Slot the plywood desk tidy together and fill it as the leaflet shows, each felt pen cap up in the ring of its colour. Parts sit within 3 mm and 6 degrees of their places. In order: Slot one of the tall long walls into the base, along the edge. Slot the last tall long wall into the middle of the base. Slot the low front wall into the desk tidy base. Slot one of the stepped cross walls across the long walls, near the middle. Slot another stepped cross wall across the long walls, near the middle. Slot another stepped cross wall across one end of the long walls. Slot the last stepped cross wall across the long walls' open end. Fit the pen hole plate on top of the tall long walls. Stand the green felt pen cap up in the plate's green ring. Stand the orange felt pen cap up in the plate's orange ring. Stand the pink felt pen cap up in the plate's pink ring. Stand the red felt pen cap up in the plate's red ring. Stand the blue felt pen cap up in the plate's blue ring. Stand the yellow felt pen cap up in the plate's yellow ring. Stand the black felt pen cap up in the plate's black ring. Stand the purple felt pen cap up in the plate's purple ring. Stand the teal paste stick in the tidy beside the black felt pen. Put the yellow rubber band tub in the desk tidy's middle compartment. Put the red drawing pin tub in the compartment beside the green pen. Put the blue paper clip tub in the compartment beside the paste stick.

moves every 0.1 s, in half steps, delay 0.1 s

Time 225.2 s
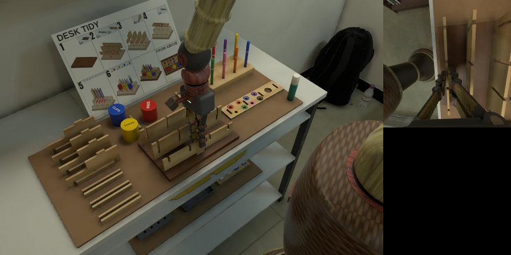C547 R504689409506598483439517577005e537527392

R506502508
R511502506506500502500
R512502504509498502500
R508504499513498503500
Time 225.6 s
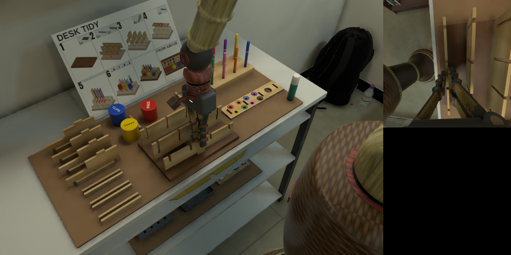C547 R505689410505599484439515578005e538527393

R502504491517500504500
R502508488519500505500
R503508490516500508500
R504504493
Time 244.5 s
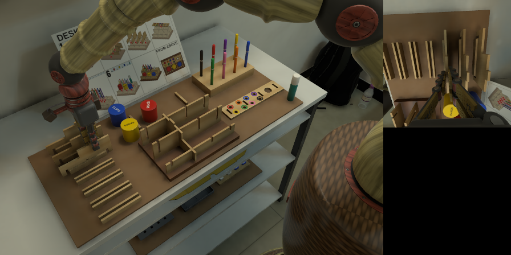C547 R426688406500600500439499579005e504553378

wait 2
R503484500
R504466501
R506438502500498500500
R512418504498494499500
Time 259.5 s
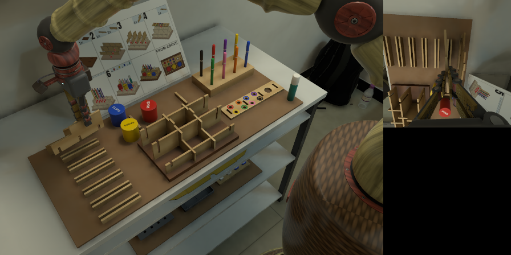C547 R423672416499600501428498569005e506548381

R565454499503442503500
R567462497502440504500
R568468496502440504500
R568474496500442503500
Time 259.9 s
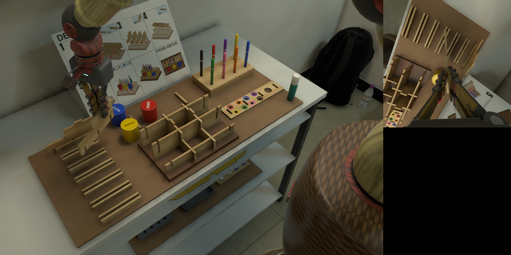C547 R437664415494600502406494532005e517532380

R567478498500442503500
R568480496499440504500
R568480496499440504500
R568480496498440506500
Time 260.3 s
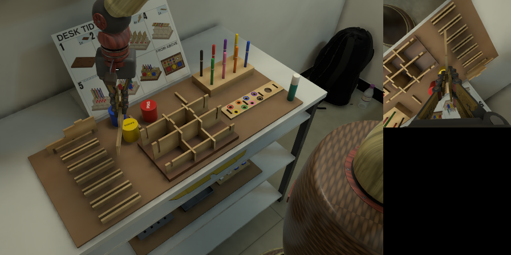C547 R451659414490599499401490488005e528522379

R569482494498440506500
R562486497499446504500
R552490496499456502500
R537492496497468500500
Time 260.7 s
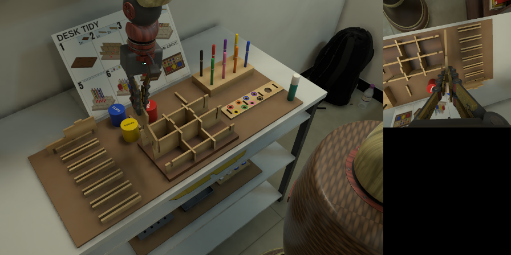C547 R465656413487599493415485450005e538515379

R524494499497480500500
R513496500500490500500
hold
R503496500500500500500
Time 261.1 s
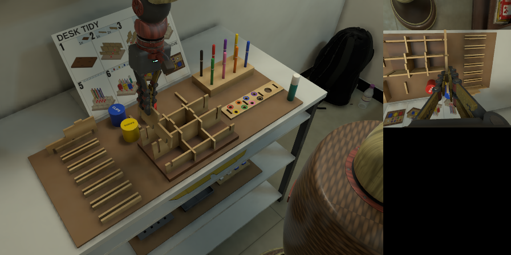C547 R469656413488599490422485439005e540513380

hold
hold
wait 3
R500524500
R500550500
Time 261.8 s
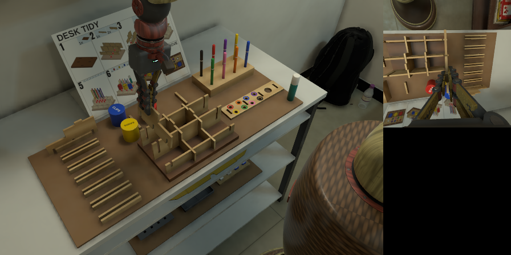C547 R469656413488599490422485439005e540513380

R500554500
R500534503
R504520501
R506510499
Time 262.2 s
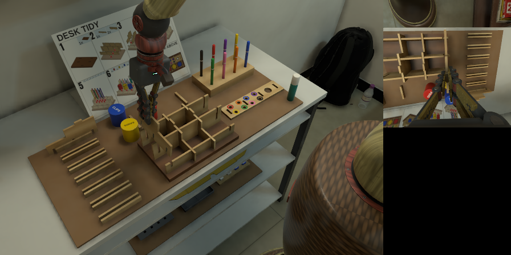C547 R468666413488599490422485439005e536519383

R507504501
R509504502
R509504505
R509504505
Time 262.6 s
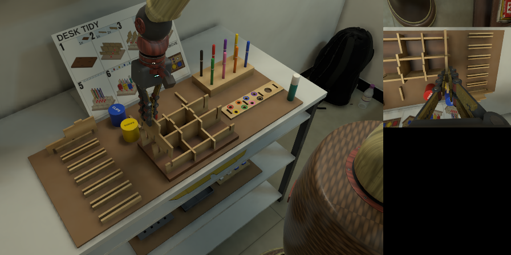C547 R469667413488599490422484439005e536520383

R507504504501500498500
R507498501504500495500
R502502494509500489500
R497506487511500483500
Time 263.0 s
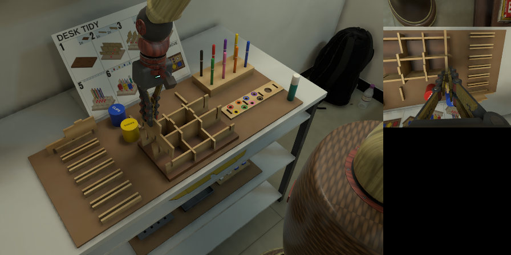C547 R469668413488599490422485439005e536520383

R497514485511500483500
R499516486510500488500
R499518492507500495500
R501518498
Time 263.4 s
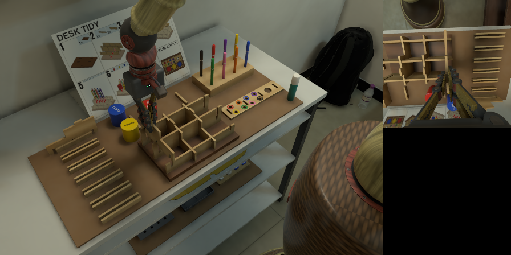C547 R468672410500600499421500438005e529523379

R503518500
R503512500
R503506500
hold
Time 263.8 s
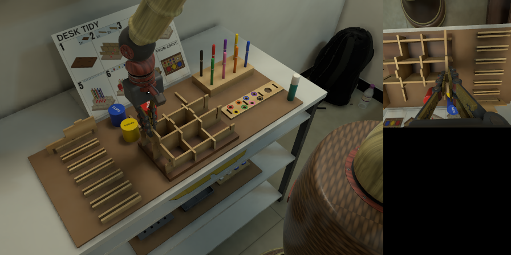C547 R468676410500600500421500438005e528525380

hold
hold
R502506501
R502516501
R502524501
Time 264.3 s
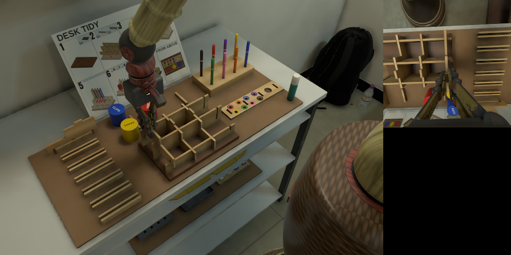C547 R468677410500600500421500438005e527526380

R502522501
R503512500
hold
hold
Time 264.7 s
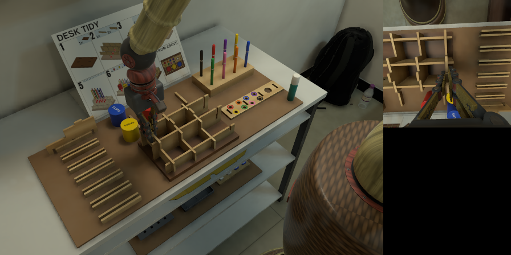C547 R468682410500600500421500438005e525529381

R502504501
R502512501
R502514501
R502510501
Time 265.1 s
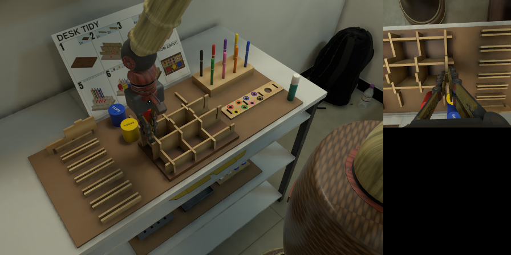C547 R468683410500600500421500438005e525530382

hold
hold
R503504500500500500524
hold
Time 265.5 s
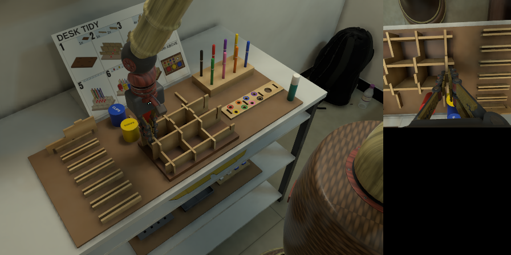C547 R468684411500600500421500438005e524531382

hold
hold
R502498501
hold
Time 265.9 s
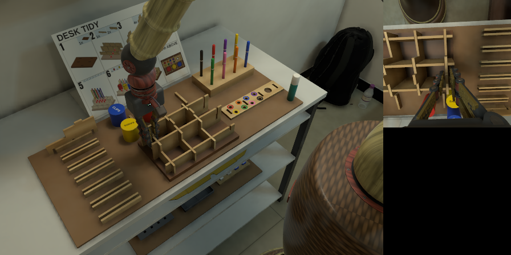C547 R468686410501600499421500438019e524532382

hold
hold
hold
hold
R503484500
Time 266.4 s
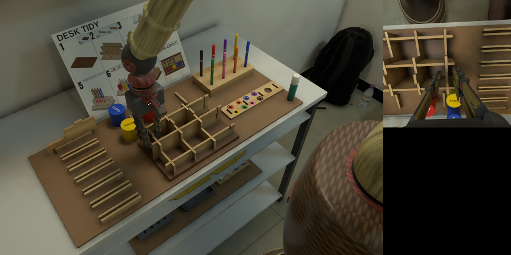C547 R468685411500600500421500438030e524532382

R503466500
R502442501
R499430502500504500500
R485436506500514500500
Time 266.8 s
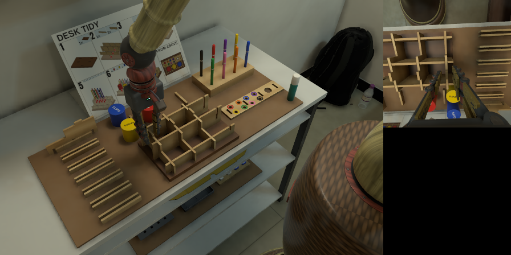C547 R468679410500600500421500438030e526527381

R471458510498524499500
R452484515498538499500
R439500518500550500500
R434504518500554500500
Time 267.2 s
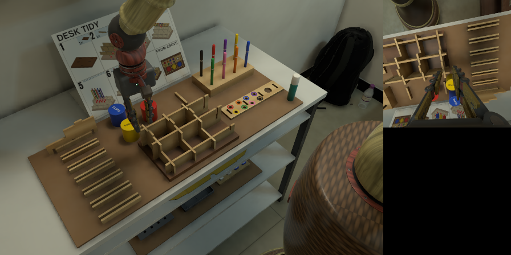C547 R461670412500600499411500454030e526525380

R434504518499554502500
R432504520500556503500
R434504521502556501500
R432504520502556501500
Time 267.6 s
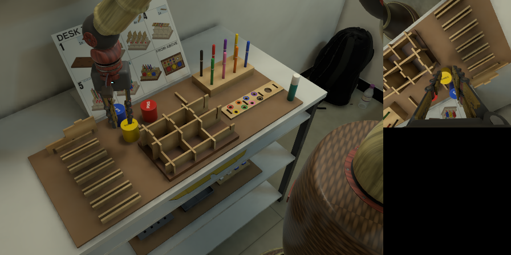C547 R446672416501600499400501493030e518534382

R434506518500556503500
R434506518500556503500
R434504518500556503500
R434504518502556501500
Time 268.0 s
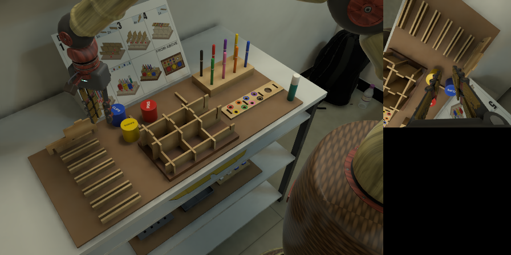C547 R431674421501600499406501535030e510545384

R436504518502554501500
R445504517500548503500
R455502515500540503500
R468500510500528503500
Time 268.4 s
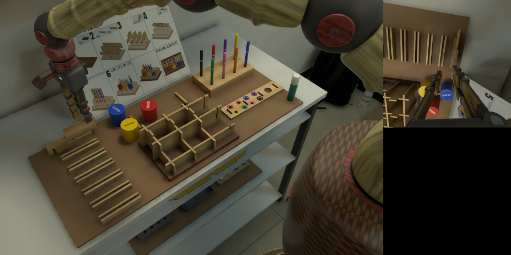C547 R416675424501600500427501569030e503559386

R483498505502516501500
R496498502502508501500
hold
hold
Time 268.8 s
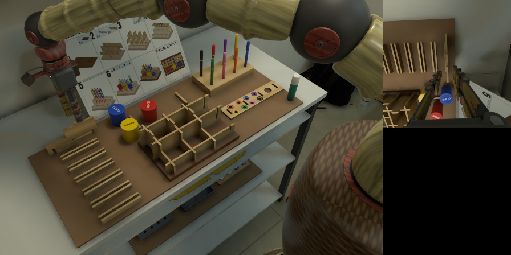C547 R411676426501600500438501579030e500566387

hold
hold
R503510500
R503528500499500502500
